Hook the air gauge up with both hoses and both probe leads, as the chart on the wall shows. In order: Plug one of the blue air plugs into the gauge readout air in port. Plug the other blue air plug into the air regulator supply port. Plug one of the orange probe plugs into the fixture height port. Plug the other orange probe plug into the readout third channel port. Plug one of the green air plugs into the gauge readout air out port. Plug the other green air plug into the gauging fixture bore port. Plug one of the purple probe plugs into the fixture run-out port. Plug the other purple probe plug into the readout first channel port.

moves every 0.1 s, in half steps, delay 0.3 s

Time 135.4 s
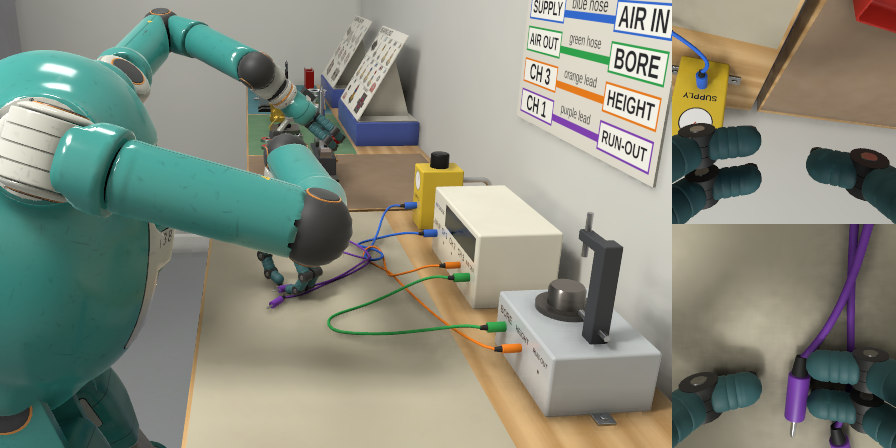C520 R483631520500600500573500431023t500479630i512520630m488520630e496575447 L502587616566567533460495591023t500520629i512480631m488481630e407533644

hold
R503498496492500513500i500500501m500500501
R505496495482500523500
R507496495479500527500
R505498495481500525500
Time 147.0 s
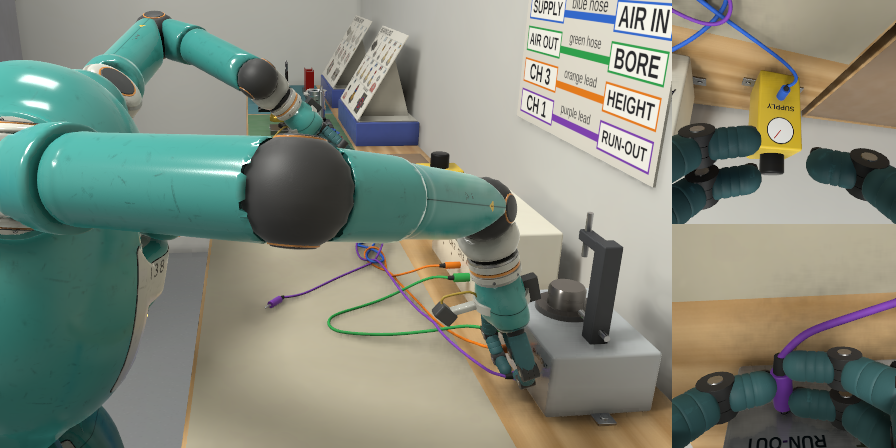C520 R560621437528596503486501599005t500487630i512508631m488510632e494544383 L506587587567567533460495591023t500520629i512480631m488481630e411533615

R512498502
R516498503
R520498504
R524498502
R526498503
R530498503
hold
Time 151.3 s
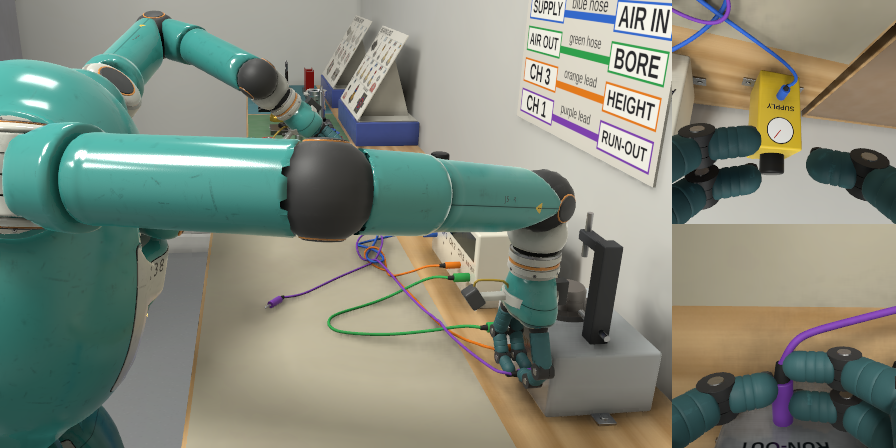C520 R561621437499600500481500598004t500488628i512508631m488509630e500548397 L506587587567567533460495591023t500520629i512480631m488481630e411533615

R520496502
hold
R518498501
hold
hold
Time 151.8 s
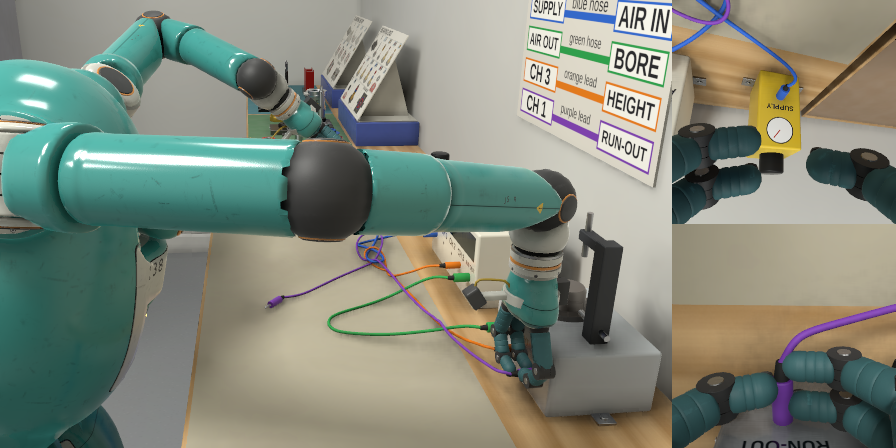C520 R561621437499600499481500598003t500488628i512508631m488509630e500548398 L505587587567567533460496591023t500520629i512480631m488481630e410533615

R512498502
R506498501
R500498500
R496498499
hold
hold
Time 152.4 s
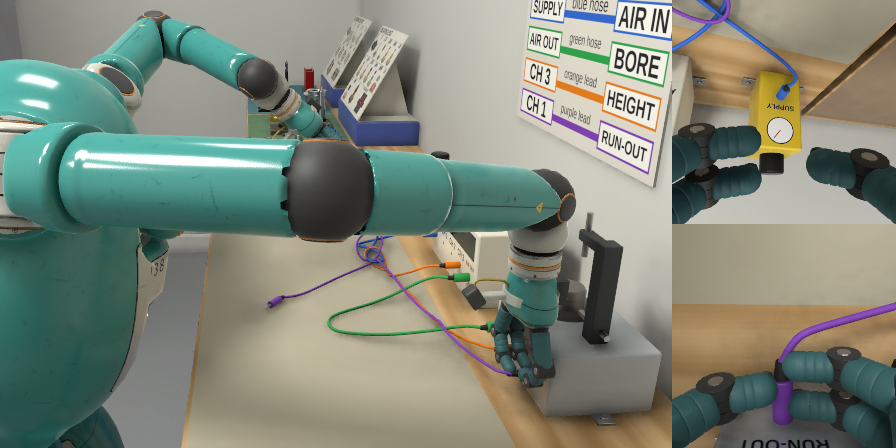C520 R561621437500600500481500598003t500488629i512507631m488509630e500548397 L506587587567567533460495591023t500520629i512480631m488481630e411533615

R500500502m500486492 L489502472501502504500
R502500500t500511493i500491494m500491495 L480506443502508511500
Rt500500499i500503498m500502499 L478508433504520521500
R500498500t500492502i500511500m500509501 L478506431506530534500
R498484500t500490503i500512500m500511501 L479506435505536538500
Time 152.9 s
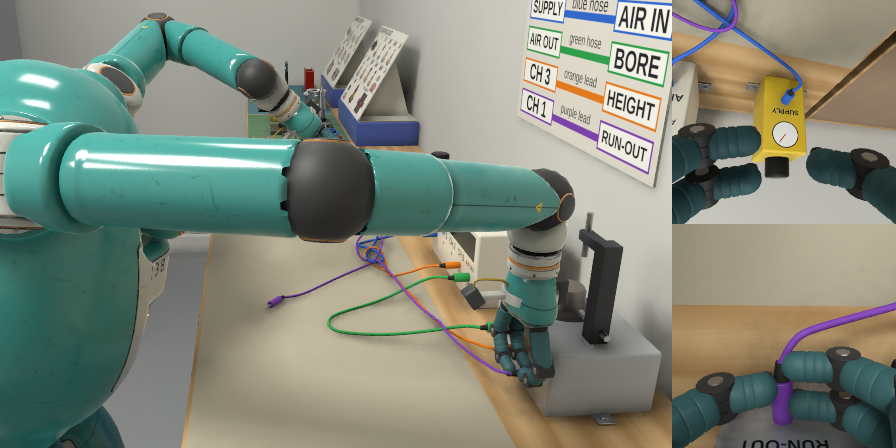C520 R561621437500600500481500598003t500488629i512507631m488509630e500548396 L504588582565569532461494592023t500520629i512480631m488481630e412534615

R494468499501500496500t500490502i500511500m500510501 L480506441503540537500
R487450496501502482500t500496499i500505500m500505500 L482506444504546533500
R479442490500506467500t500500499m500501500e466442431 L484506444505548529500
R475446483500508455500i500499500 L483506448507548526500
R473456479504508446500t500501500 L483506450510550522500
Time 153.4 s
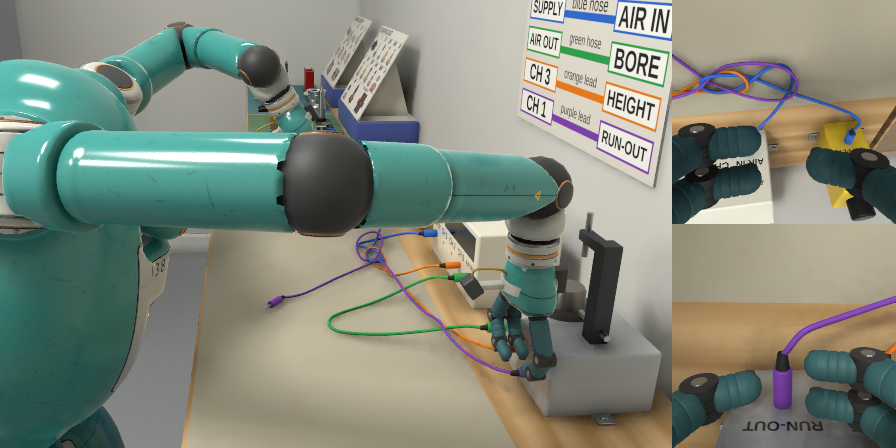C520 R560618437501600500481500598022t500479631i512518630m488519631e499545395 L499590566551584519491483598023t500520629i512480631m488481630e423538614

R470462474506508442500 L485508450511554518500
R467466470506508442500 L485510450511556516500
R462466461508510445500 L483510450512556514500e542506483
R456466449509514451500 L483510450512556512500
R449462436505518472500 L483512450512556510500
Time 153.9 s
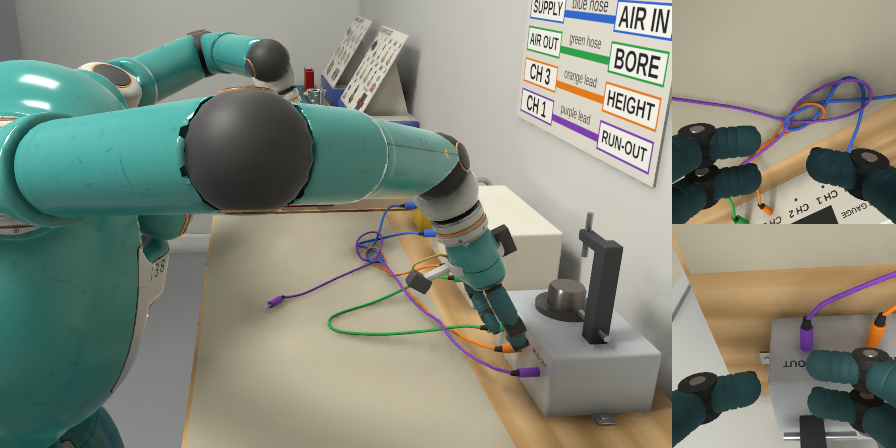C520 R554603431550587501490505599024t500479630i512519630m488520631e486533373 L493592550534594505547479586023t500520629i512480631m488481630e434542611

R445460423499520496500 L483514450510558510500
R444462417496522501500 L484514452511558508500
R442470416494520497500 L484514452511556506500
R449478426495514495500 L483514448511558506500
R460484442497506495500 L481516446511558508500
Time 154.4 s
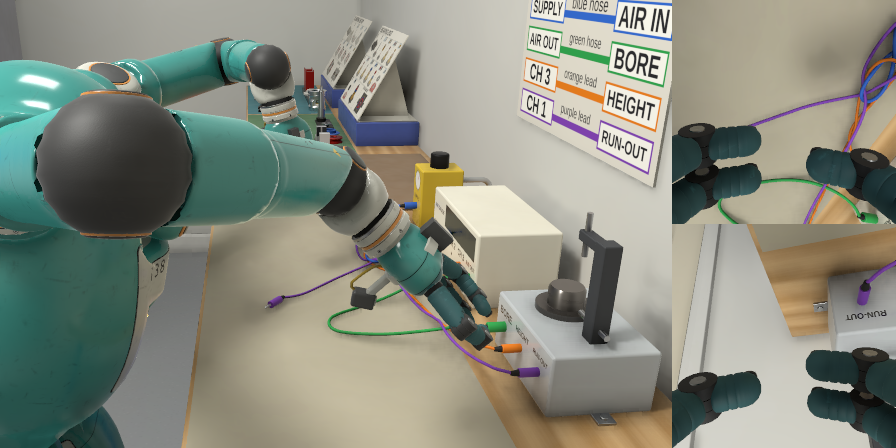C520 R543593416572570496504502600024t500479630i512519630m488520631e467531355 L489595537525597500584478550023t500520629i512480631m488481630e446545606

R477492467 L483518446510556510500
L483518446512556512500
R502500500 L482522444511556516500
L482528442509554518500
L482540444505550515500
